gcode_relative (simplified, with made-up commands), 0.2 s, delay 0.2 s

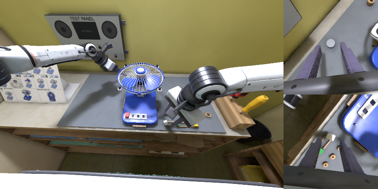R 351 -117 85, 13 8 -99, 84 52 16, 45. L 693 160 84, 43 -44 -79, -71 -70 0, 49. Camera 148 3 489, 65 3 -76, 4 -100 0

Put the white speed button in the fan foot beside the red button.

T2 G91 G1 X0.4 Y-0.2 Z-0.9
